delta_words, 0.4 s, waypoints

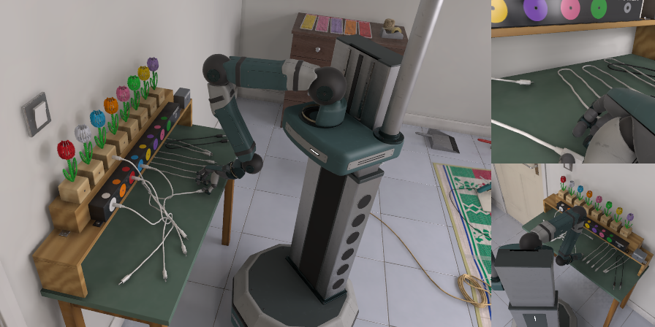R -99 1023 1219, -56 75 -36, -54 0 84, 14, tips 17 26 106, 17 67 107, 6 43 74. Base. Camera 1040, 4 59 81, 100 -7 0

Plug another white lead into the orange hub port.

R left 6 down 18 near 4 ccw 1 close 7t500504500i500493500m500500500 B500500500
